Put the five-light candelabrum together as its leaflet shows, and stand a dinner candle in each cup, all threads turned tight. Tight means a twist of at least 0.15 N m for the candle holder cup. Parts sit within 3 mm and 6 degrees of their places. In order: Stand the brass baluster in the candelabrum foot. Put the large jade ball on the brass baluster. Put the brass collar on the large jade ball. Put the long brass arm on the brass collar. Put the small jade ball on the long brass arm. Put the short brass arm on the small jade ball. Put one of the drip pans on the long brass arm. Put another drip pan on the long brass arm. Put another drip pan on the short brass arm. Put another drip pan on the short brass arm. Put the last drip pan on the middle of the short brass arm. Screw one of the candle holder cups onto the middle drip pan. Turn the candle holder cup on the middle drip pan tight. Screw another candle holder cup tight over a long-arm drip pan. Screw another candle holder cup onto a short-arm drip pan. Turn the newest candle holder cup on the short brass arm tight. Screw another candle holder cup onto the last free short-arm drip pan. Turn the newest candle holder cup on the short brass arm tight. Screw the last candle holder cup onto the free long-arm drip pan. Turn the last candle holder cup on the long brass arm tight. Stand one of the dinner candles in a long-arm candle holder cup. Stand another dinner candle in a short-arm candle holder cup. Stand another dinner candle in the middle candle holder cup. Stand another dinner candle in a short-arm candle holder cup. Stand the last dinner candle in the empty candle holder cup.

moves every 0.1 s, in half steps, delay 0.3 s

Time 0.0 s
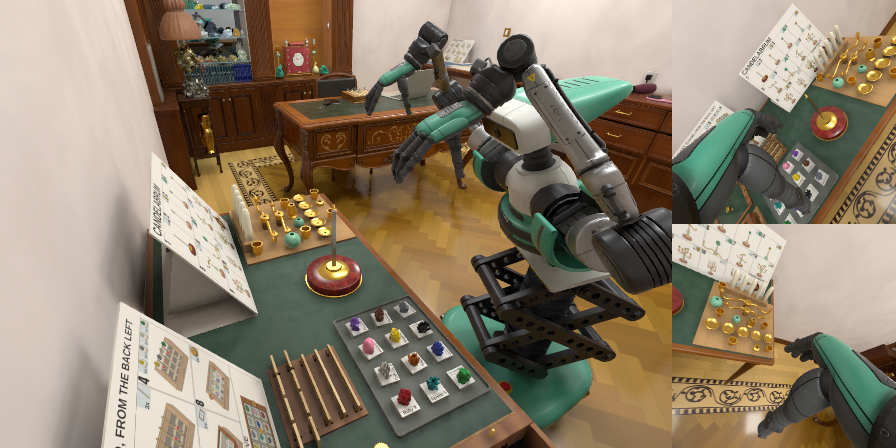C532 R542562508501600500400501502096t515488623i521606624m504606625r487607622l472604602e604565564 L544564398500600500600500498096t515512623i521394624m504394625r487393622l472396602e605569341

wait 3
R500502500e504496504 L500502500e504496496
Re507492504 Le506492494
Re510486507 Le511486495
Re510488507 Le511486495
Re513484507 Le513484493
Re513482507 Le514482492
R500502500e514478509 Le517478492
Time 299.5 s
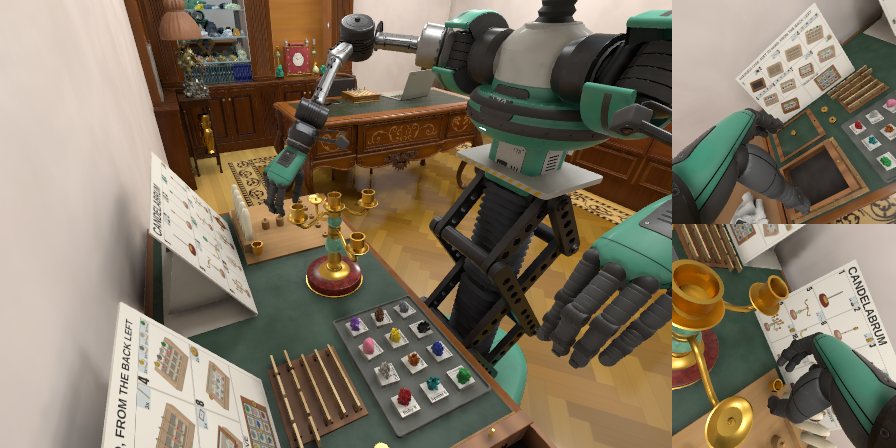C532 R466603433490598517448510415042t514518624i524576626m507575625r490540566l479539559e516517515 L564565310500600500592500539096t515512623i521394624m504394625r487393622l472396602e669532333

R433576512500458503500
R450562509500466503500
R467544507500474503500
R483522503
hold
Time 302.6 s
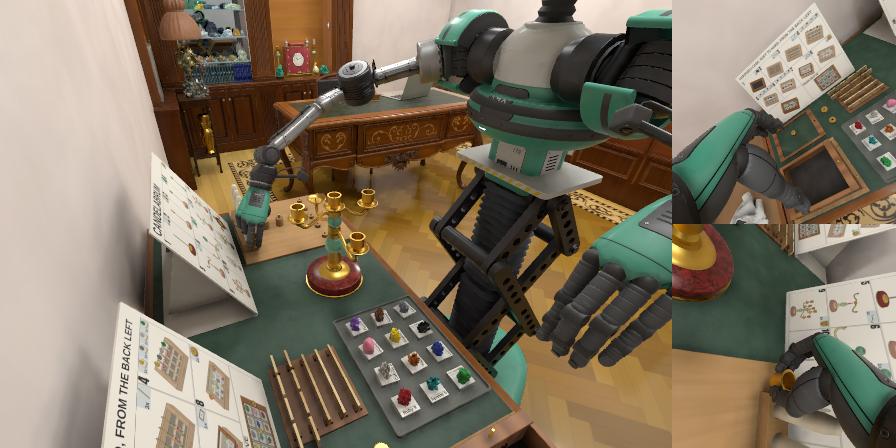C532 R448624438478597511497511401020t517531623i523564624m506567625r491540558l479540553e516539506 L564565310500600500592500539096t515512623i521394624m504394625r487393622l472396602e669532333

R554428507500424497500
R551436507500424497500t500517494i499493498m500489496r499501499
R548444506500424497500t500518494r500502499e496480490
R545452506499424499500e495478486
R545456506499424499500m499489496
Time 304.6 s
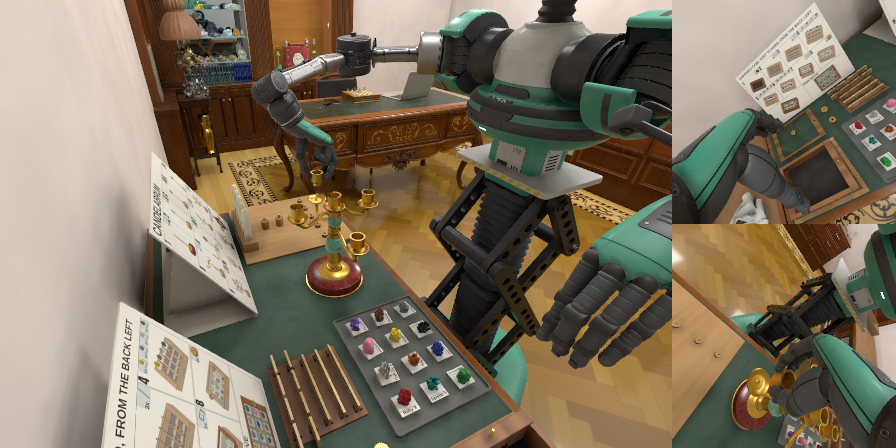C532 R488585441500597475592510538019t517531623i524564624m506567625r490543556l478541551e514525506 L564565310500600500592500539096t515512623i521394624m504394625r487393622l472396602e669532333

R497544503t500516495m500488495
R499536501499500501500
R499528501
R500520500
R501510501
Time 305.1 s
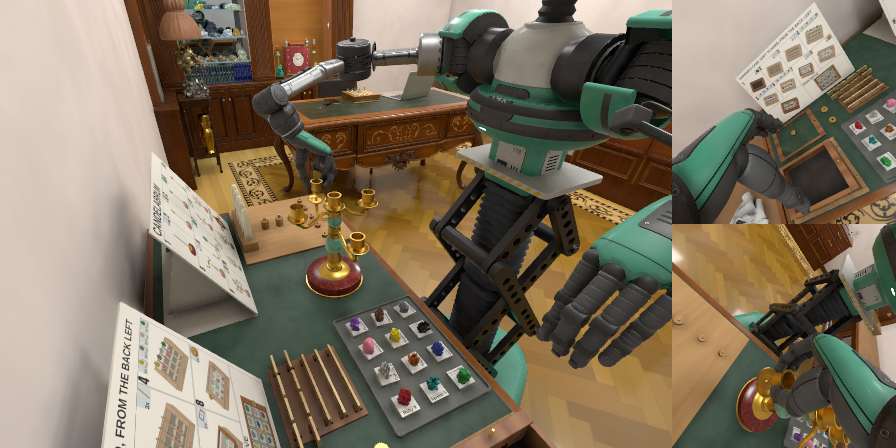C532 R487593441500597475592510538019t517531623i524564624m506567624r490543556l478541551e514529505 L564565310500600500592500539096t515512623i521394624m504394625r487393622l472396602e669532333

Rt500516495i499494499m500490496
hold
hold
R503500500500524500500
R503500500500550500500t500515496i499496499m501491497e504496533
R506500500500580500500t500514496
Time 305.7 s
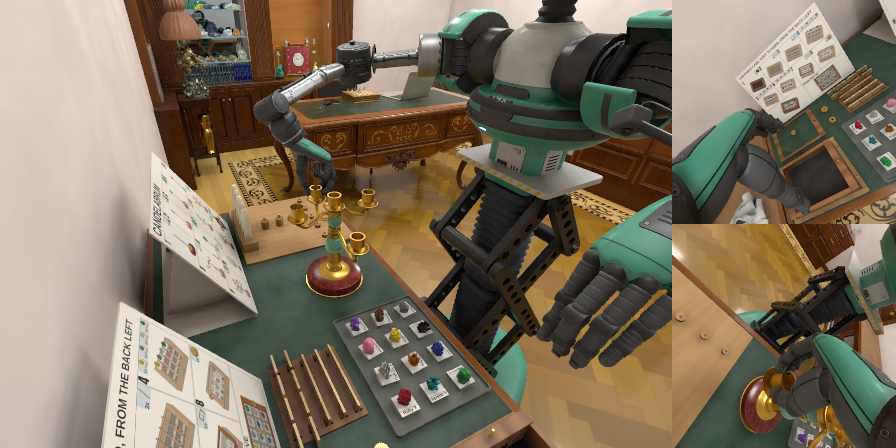C532 R487595441499597474592511538019t517530624i524563625m505566624r490543556l478541551e514530505 L564565310500600500592500539096t515512623i521394624m504394625r487393622l472396602e669532333

R506500500501602501500t500513496m500492497
R508500500500614500500i499496499e527498591
R507500499499616501500t500512496i499497499
R507500496499616501500m500492497
R507500496499614501500e534482570
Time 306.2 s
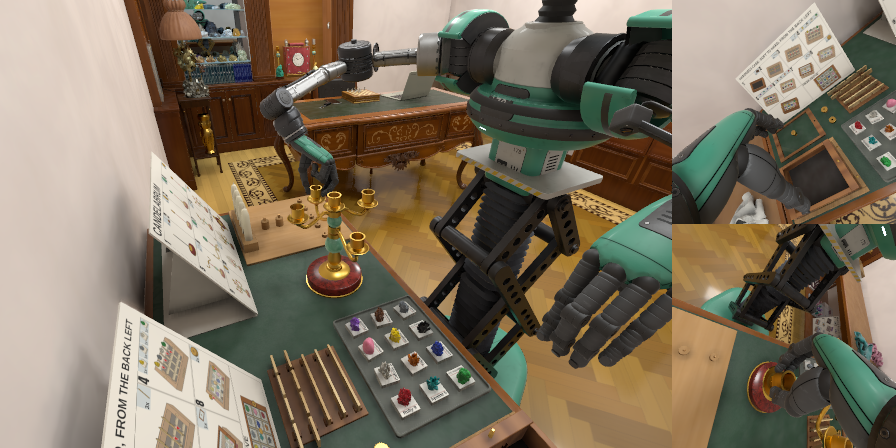C532 R487595442485597481597511479020t517530624i524563625m506567624r490543556l478541551e518530520 L564565310500600500592500539096t515512623i521394624m504394625r487393622l472396602e669532333

R506498494499606501500t501515496i499495499m500491497
R503498494499598501500t501517494i499494498m500490496
R503500494499592501500m500489496
R503500494499590501500t501518494i499493498m500488496
R503498494499590501500
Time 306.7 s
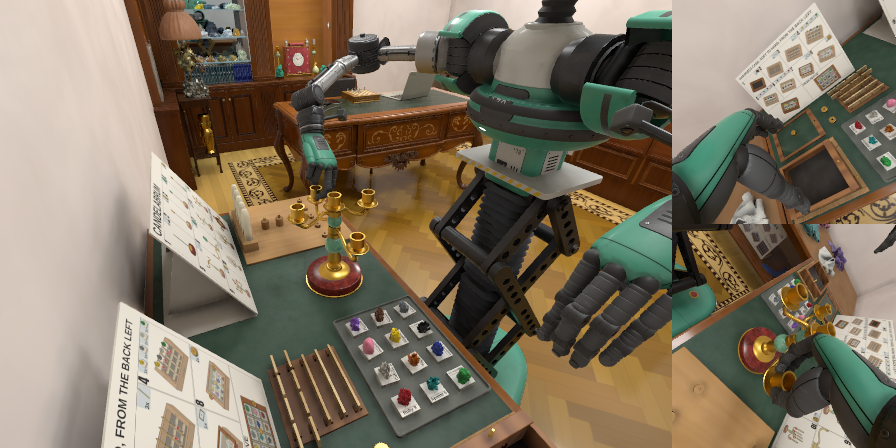C532 R488595441475597501538511408020t516530624i523563625m506567624r490543556l478541551e525526535 L564565310500600500592500539096t515512623i521394624m504394625r487393622l472396602e669532333

R500498494500592500500
R499500493501598501500
R499500493501604501500t502516495
R497500494501610501500
R496500496501614501500t503515496i499494499e465508420
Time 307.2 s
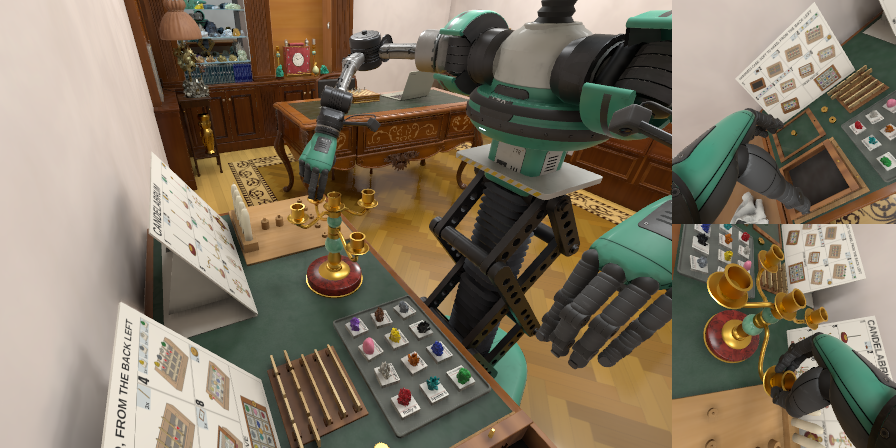C532 R489595440484597517461510408019t516531623i523563625m506567625r490543556l478541551e524526533 L564565310500600500592500539096t515512623i521394624m504394625r487393622l472396602e669532333

R494500497501616501500m500488496
R494498497501616501500t502514496
R496500499503616500500t501513496i499495498m500490496e478516408
R494500500503616500500t501511497m500491497
R496500501504616499500t501510497i499496499e489502419
